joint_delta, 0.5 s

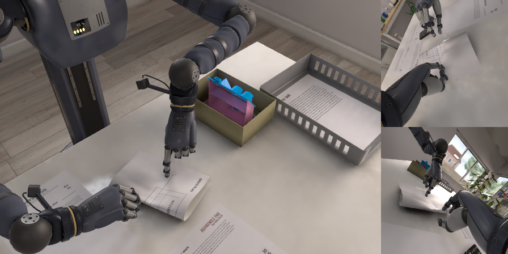R joints 36 42 -29 77 117 -73 -76, 553 -195 46, 7 55 -83, 14 82 55, 10, tips 15 29 124, 15 65 125, 7 43 73, -10 41 65, -21 39 59. L joints 67 27 -80 105 58 -70 27, 482 -3 20, -11 13 -99, -63 76 17, 0, tips 32 -78 95, 29 -110 121, 5 -40 64, -10 -38 59, -22 -37 55. Torso joints 575. Camera 995 -384 764, -54 45 -71, 66 75 -2

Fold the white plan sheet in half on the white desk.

R610500424513377502641491t500506500i500495500m500500500r500500500l501500500 L501498499497501498499500t500500500i500502501m500500500r500500499l500500500
